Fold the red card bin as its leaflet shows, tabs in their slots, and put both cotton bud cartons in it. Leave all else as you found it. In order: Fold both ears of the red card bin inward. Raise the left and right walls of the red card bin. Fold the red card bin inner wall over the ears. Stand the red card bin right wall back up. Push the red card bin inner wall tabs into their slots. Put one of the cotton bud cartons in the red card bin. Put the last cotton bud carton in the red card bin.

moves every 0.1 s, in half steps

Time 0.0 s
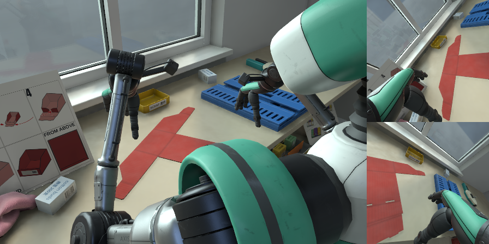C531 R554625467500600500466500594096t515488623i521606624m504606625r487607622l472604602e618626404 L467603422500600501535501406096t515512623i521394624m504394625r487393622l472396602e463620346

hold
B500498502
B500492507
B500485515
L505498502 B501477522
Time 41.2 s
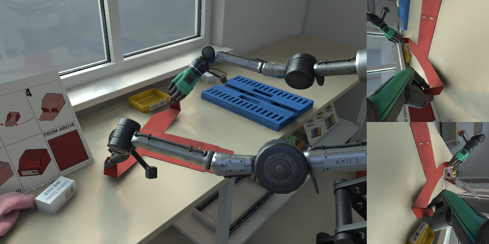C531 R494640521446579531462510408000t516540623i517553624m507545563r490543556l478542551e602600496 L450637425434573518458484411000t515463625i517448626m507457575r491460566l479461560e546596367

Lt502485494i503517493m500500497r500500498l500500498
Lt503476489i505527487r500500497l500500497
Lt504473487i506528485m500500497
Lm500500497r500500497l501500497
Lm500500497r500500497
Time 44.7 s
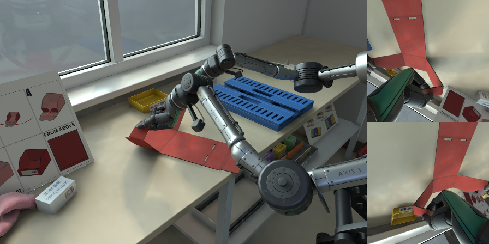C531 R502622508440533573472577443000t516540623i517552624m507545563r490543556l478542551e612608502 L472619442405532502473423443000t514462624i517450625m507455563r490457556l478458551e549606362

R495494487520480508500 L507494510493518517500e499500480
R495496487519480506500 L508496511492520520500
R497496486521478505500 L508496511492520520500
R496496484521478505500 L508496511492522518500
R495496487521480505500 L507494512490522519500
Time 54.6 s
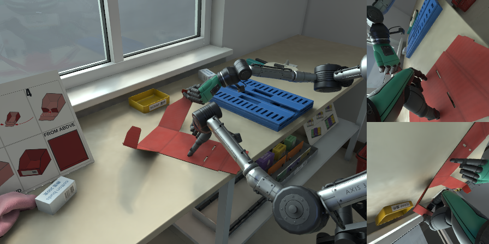C531 R506627515416514552465559427000t516540623i517552624m507545563r490543556l478542551e636614514 L514649462463591518457500410058t513503625i514404625m506456574r490460565l478461559e560622363

L499514498t502484501i501516502
Lm500500497r500500497
Lt503489501i502510501m500500497r500500497l501499498
Lt503495500i501505500m500500497l501499498
R500498496500506496500 Lt503500500i501501500m500500497r500500497l500499498
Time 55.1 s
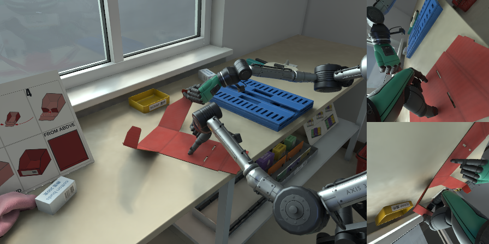C531 R506627515416514552465559427000t516540623i517552624m507545563r490543556l478542551e636614514 L514649462463591519457501410047t511495625i514411626m506456569r490460561l479460555e560622363

R501494486502516490500 Lt503501500i501499500m500500497r500499498l500500498
R504490478502526487500 Lt504502500i502498500l500499499
R507490476502530487500 Lt504503500i502497500m500499500r499499500l500500501
R508492477500532487500 Lt503504500i501496500m500500502r499499502
R509494479498532488500 Lm500500503r500500503l500501502
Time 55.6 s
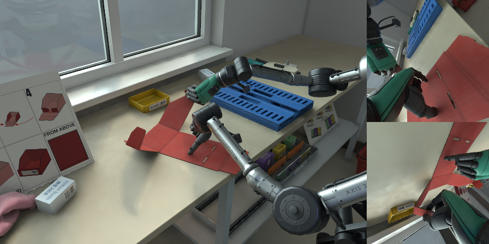C531 R509625510433522571455564438000t515541623i517552624m507545563r490543556l478542551e629616509 L514649462463591519457501410049t511496625i514410626m506456568r490459560l478460555e560622363

R508494477497530490500 Lt503504500m500501503l500501502
R511496478496530493500 Li501497499m500500503r500500502l501501502
R511498478494530494500 Lt504504500r500500502
R511500478494528494500 Ll500500502
R512502480493528495500 Li501497500m500500501l500500501
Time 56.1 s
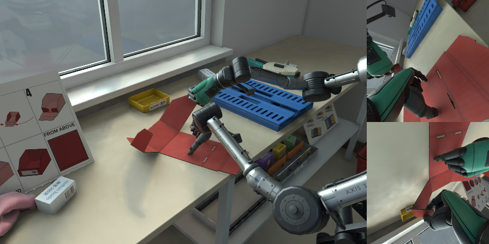C531 R513624505454528584444564448000t514541623i517552624m507545563r490543556l478542551e621617503 L514649462463591519457501410050t511497625i514408626m506456571r490459564l479461558e560622363

R513502482489528497500 Lr500500501l500500501
R513504482487528498500 Lm500500501
R516506483486528499500t506522490
R518510486485528501500 Lt504503500
R518512488481526503500
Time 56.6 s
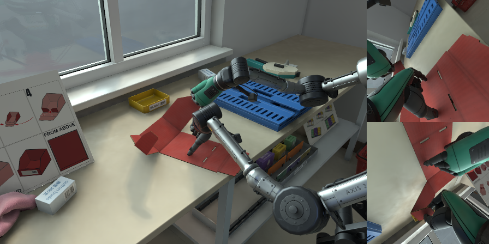C531 R518625501477539589431558457000t513541622i517553624m507545563r490543556l478542551e616619497 L514649462463591519457501410054t511500625i514406626m506456572r490459564l479461558e560622363

R518512488480526501500
R518510488480524501500 Lt504500500i501501500
R518512488480522504500 Lt504496501i501503501
R518514488480522506500 Lt504493501i502507501m500500498r500500498l500500498
R517514489479520507500t508522490 Lt504494501i502505501m500500497r500500497
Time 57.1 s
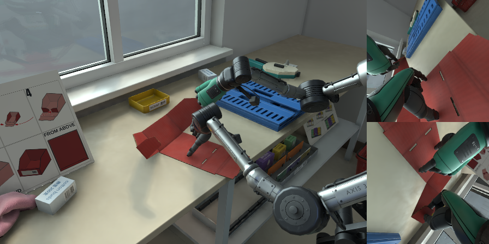C531 R524628498493554584420547463000t512541622i517553624m507545563r490543556l478542551e616622493 L513649462463591519457501410057t511503624i514406626m506456571r490459563l478461557e560622363

R515516490476518506500 Lt504492501i502506501m500500497l501500498
R516520492474518507500 Lt503494501i501504501m500500497r500500497l501499498
R517522489475518509500 Lt503496501i501502500r500499498
R515526490476516510500 Lt503497501i501501500l500499499
R514526492474512511500 Lt503498501i501500500m500500501r500500501
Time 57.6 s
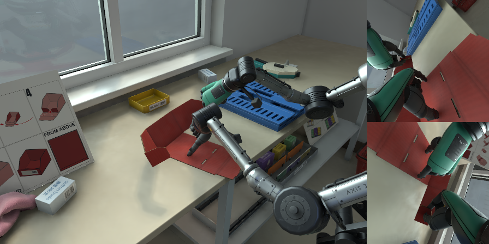C531 R529634496500571571411532469000t514541623i517552624m507545563r490543556l478542551e620627490 L514649462463591519457501410055t511502624i513407626m506456568r490459560l479460555e560622363

R512526493472510511500 Li502499500m500500502l500500501
R512528493470508511500 Lt504499500r500501502l500501502
R513534495466508513500t508523489 Li502498500m500500502r500500502
R512536498466506516500e545534483 Lm500500502l500501502
R511534499466506516500t505523490 Lr500500502
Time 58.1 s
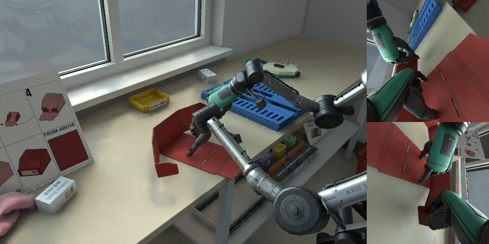C531 R533642493495588548405511470000t521542622i517553624m507545563r490543556l478542551e629634487 L513649462463591519457501410055t512502624i514407626m506456571r491459563l478461557e560622363

R509530500471504513500t500521491
R504520500480504509500 Lm500500501
R499508503491500500500t498520490 L500512500
R491490505502496490500 Lt503500501l501500501
R482472509510494481500t497520490 Lm500500501
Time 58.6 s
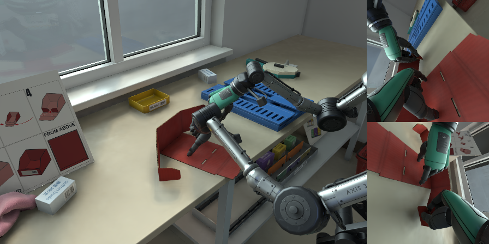C531 R533643494495592539405508469000t521542623i517553624m507545563r490543556l478542551e632636486 L513649462463591519457501410055t512502624i514407626m506456572r491459564l479461558e560622363

R477460512515492474500
R474458514517488473500
R474460514516484475500t496519491i505476487 Lt503498500i501499500
R474466516515482481500 Lt503497500i501501500m500500499l500500499
R474472519513480486500 Lm500500498r499500499
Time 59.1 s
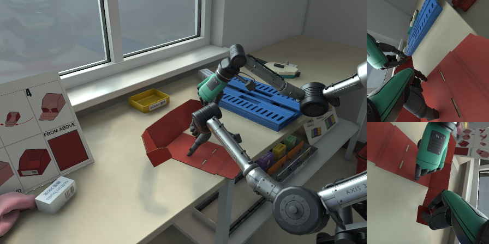C531 R527633498509585553414533461000t520542622i517553624m507545563r490543556l478542551e616623490 L513649462463591519457501410055t512502624i514407625m506456572r491459564l479461558e560622363

R473476521514476488500 Li501500500r499500498l500499498
R478482518511478492500 Lt503498501
R488490511504488495500t496520491i505475486
R496498505502496499500 Lt503499500i502499500r500500501l500500501
R497500499501498502500 Lt503499500m500500501
